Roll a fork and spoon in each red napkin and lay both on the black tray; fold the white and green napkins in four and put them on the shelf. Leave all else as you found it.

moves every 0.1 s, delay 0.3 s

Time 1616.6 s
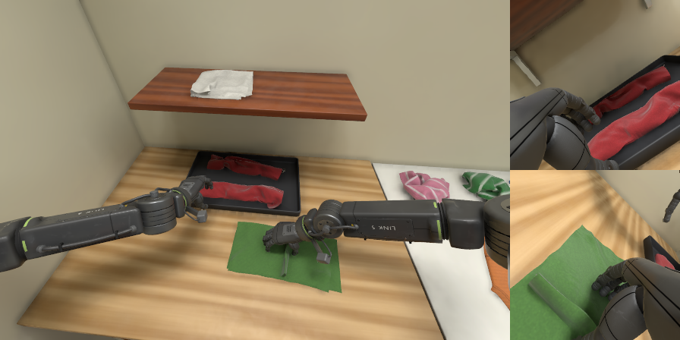C544 R520652321500600500402499520062t513502605i518576606m504577605r489577602l477578590e599570289 L466624349521593531490534406046t513490604i518431605m503431605r489431602l477429592e388577280 E506545

Ri500501500
R501503498t500497500i500502500m500506501r500502500l500502499
R501503498r500502500
R502503498t501497500i500504500m499508500r500504500l500504498
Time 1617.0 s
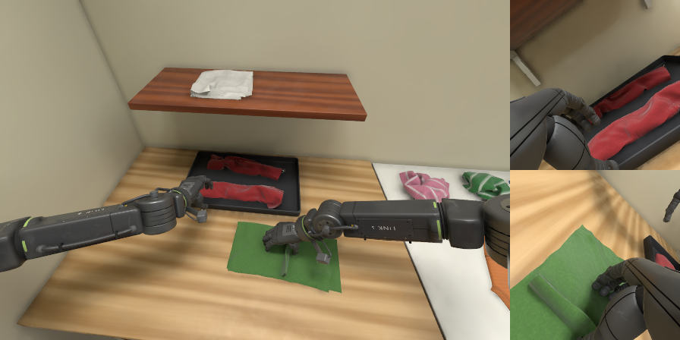C544 R520652321500600500402500520063t512501605i518577606m503577605r489578602l477578590e599570289 L466624349521593531490534406046t513490604i518431605m503431605r489431602l477429592e388577280 E506545

R502503498500500500500m499508500r500503500
R503503498t501497500i500504500m500510500r500504500l499505498
R503502498t500497500m500509500
R504503498500500500500t501494499i500503500m500509500r500504500l499505498
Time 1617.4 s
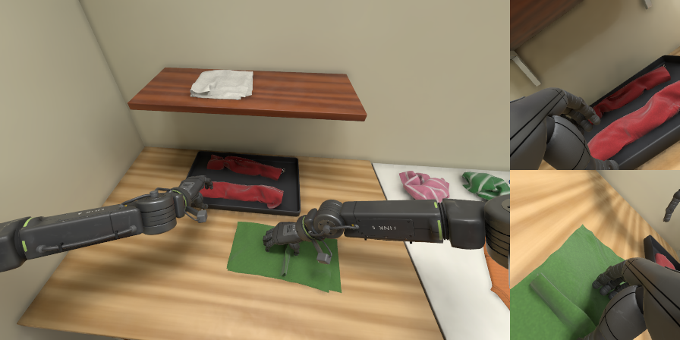C544 R520652321500600500402500520071t512498605i518581606m503581605r489581602l478579590e600570288 L466624349521593531490534406046t513490604i518431605m503431605r489431602l477429592e388577280 E506545

R504503498500500501500t501493498m500507499
R504503498t501491497i500503499m500506499r500504500l500503498
R505503498t501491497
R504502498500500501500t501491497i500504499r500503500l500503498
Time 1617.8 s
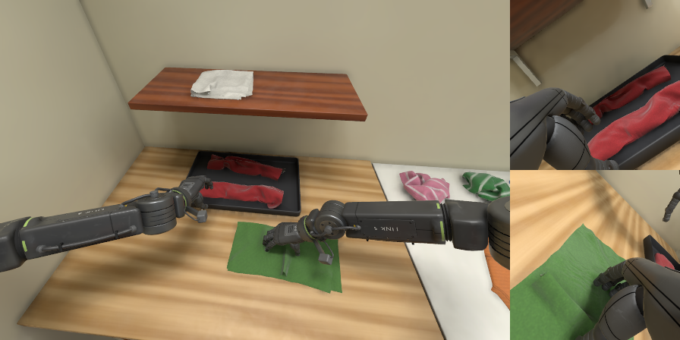C544 R521652321499600501402499520080t512496605i518585605m503591605r489586602l476584588e601570288 L466625349521593531490534406046t513490604i518431605m503431605r489431602l477429592e388577280 E506545

R504502498m500501500
R503502498500500501500t501496499i500501500m500499501r500501500
R502502498500500501500t501497499r500501500l499504498
R502502498t501500500m500497501
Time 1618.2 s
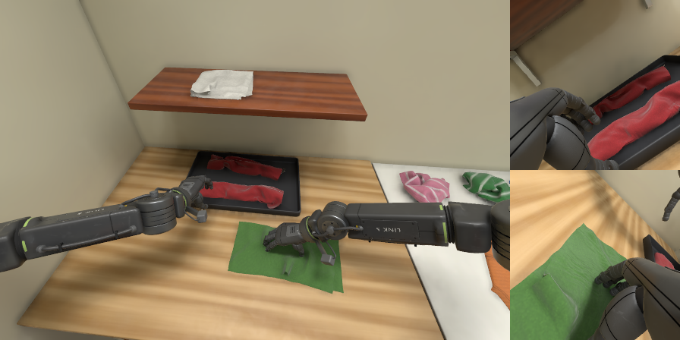C544 R522652321498600501402498520080t513488602i518589604m503594604r489589602l477584588e602571287 L466624349521593531490534406046t513490604i518431605m503431605r489431602l477429592e388577279 E506545

R501503498t501502500m500496501
Rt501503501
Rt501504501m501495501
Rt502506502m501494501
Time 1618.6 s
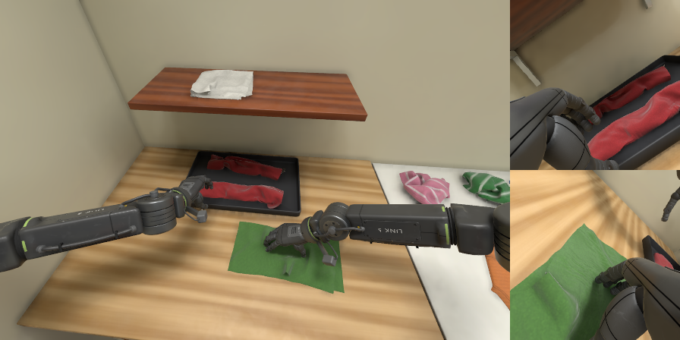C544 R523652321497600501402497519080t513487602i518589604m503594605r489590602l476588586e602571286 L466624349521593531490534406046t513490604i518431605m503431605r489431602l477429592e388577279 E506545

Rt501507502m501493501
Rt501507502m500493501
Rt501508502m500493501
Rt501509502
Rt501508502
Rm500495502
